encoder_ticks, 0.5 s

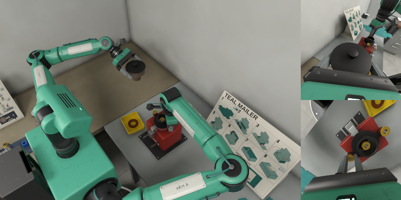R joints 104 25 -92 110 -77 89 -64, 489 -35 176, 0 0 -100, 52 86 0, 21. L joints 104 82 -94 112 138 -53 -51, 537 305 264, 30 -81 -50, -94 -34 0, 103. Torso joints 589. Base. Camera 62 -536 1142, 35 55 -76, 80 -59 -5
3229,2332,998,3298,1171,3064,1315,21,3232,2978,974,3323,3624,1440,1465,103,589,0,0,2048

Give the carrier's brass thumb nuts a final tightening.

3275,2326,947,3297,1197,3020,2027,0,3232,2978,974,3321,3625,1440,1463,99,589,0,0,2048
